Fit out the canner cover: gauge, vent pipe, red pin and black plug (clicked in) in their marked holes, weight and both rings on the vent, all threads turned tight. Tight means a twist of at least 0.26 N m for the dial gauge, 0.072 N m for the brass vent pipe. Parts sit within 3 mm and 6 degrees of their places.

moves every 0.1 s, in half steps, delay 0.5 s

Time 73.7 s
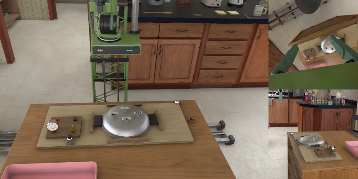C534 R458615574500600501600500498104e461462647

hold
B500497502
B500489506
B500478512
B500466519
B499456525
B498448529
B497442532
B495438534
B494436536
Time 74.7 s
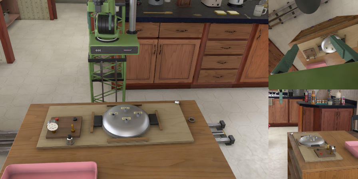C534 R455615573500600501600500500104e457462646

B492437536
B490439534
B490444532
B490451529
B491459524
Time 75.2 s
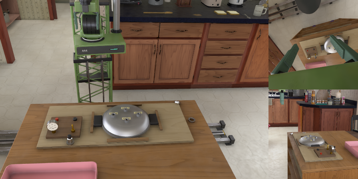C534 R436615571500600501599500512104e432462644

B492468518
B494479512
B497490506
hold
hold
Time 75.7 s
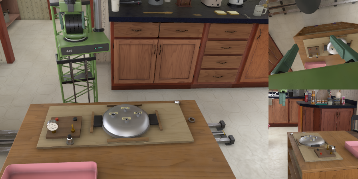C534 R418615570500600501597500524104e403462641

hold
hold
R500502492500496500460
R499506482500492500460
R496520453500480500460
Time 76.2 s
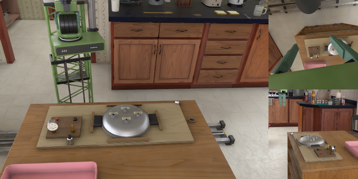C534 R413615570500600500596500526104e394462641

R494534426500468500460
R493548402500460500460
R495554393500454500500
R493556387498450499500
R492558383498448499500
R491558381498448501500
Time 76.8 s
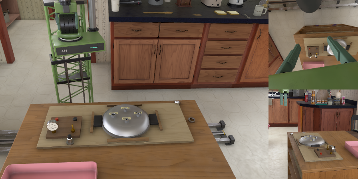C534 R412616565500600500594500534079e396462635

R491558381498448501500
R491558381498448501500
R491558381498450501500
R494558383498448501500
R494558383498448501500
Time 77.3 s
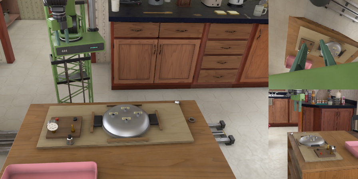C534 R411630537500600501572499569039e400470599

R491558381498448501500
R491558381498448501500
R494558383500450500500
R493558389498452499500
R494558412498462499500
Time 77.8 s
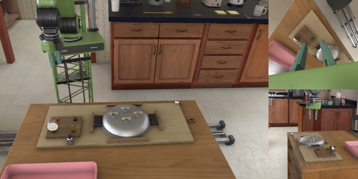C534 R409646506500600501532499595039e402484566

R496558439498474501500
R498556467498486501500
R500558487498494501500
R499556498
R500556500
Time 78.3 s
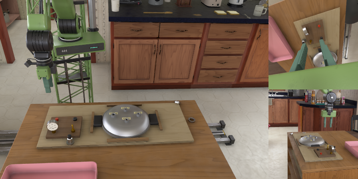C534 R407663473500600501483499599039e401506536

R500558500
R500558500
R500554500
R500548500
R500532500
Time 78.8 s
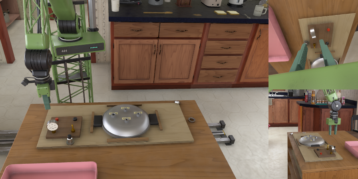C534 R406677467500600500474500596039e402515527

R500518500
R500506500
hold
hold
R502506501
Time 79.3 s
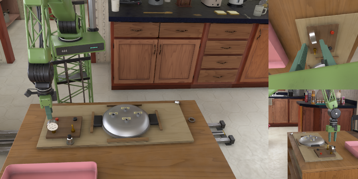C534 R406691467500600500474500597039e402524518

R502514501
R502532501
R500546500
R500556500
R500558500
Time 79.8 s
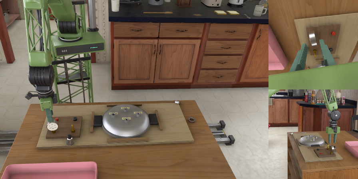C534 R407694467500600500474500597039e403526516

R500550500
R500538500
R500520500
R500508500
hold
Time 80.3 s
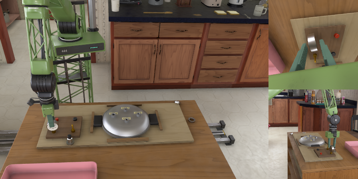C534 R407705467500600500474500597039e403533511

R500500500500500500462
hold
hold
hold
hold
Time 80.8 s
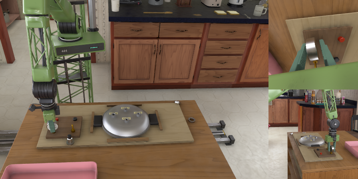C534 R407712467500600500474500597039e404539507

hold
hold
R500500500
hold
hold
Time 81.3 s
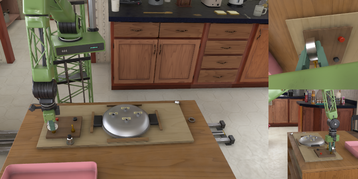C534 R407712467500600500474500597020e404540507

R500488500
R502472499
R507438502500496500500
R518414503500490500500
R545414509502476499500
R573434513502462499500
R597464517500450500500
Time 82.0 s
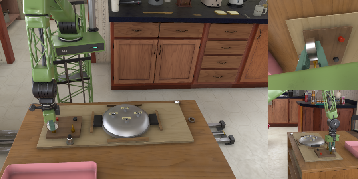C534 R407711467500600500474500597019e404539507

R609486521500442500500
R615498521500440500500
R617502521500438500500
R616500523499438498500
R616500523499438498500
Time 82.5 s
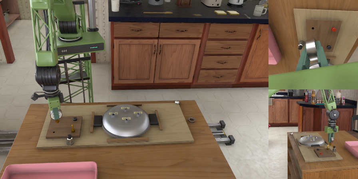C534 R416693469500600500458500591019e409525518

R615500521500440500500
R615498521500440500500
R615498521502438499500
R613500522501438498500
R615502521499440498500
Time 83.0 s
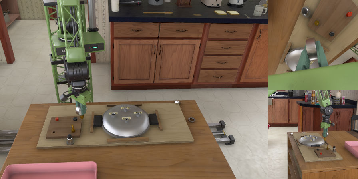C534 R446691475500600500416500555019e431524524

R611506521499442498500
R595512517500450500500
R571520514500462500500
R542518508499476498500
R518510505
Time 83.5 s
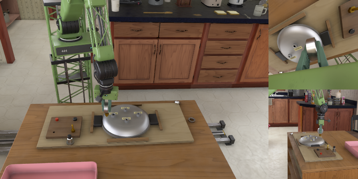C534 R476691481500600500400500501019e452526530

R504504501500498500500
hold
hold
R500498500
hold
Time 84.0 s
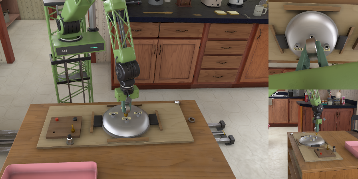C534 R499695485500600500408500461019e467531534

hold
R500502500
R500508500
R500516500
R500520500
R500522500
R500522500
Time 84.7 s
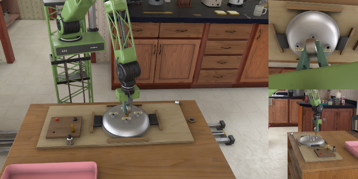C534 R499695485500600500408500461019e467532534

R500516500
R500510500
hold
hold
R500506500500516500500
